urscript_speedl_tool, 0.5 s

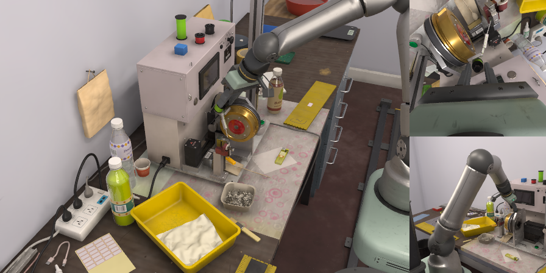R 51 692 1089, -47 86 21, -70 -21 -68, 30. Camera 923, -1 60 80, 100 2 0

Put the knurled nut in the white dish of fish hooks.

speedl(in_tool([0.000, 0.000, 0.001, 0.00, 0.00, 0.00]), a=5)
rq_move(255)
